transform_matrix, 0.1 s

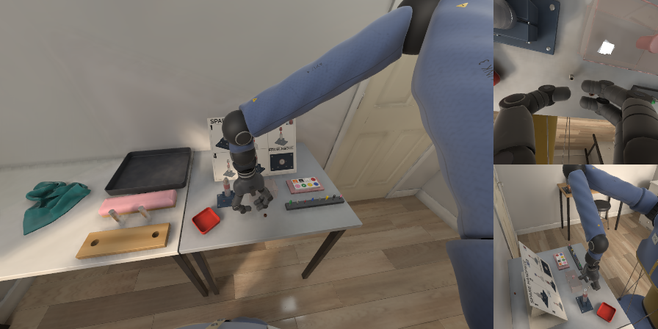R 519 12 37, -6 -15 -99, 40 -91 11, 15, tips 0 -20 159, 15 18 160, -15 18 160. Base. Camera 140 5 598, 75 7 -66, 9 -100 0
matrix: 0.914 0.400 -0.064 0.519 0.387 -0.910 -0.151 0.012 -0.119 0.114 -0.986 0.037; gripper: 0.015; thumb: 0.000 -0.020 0.159; index: 0.015 0.018 0.160; middle: -0.015 0.018 0.160
base: 0.000 0.000 0.000

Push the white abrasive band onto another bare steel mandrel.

matrix: 0.915 0.399 -0.064 0.520 0.387 -0.910 -0.151 0.016 -0.118 0.114 -0.986 0.033; index: 0.015 0.019 0.160
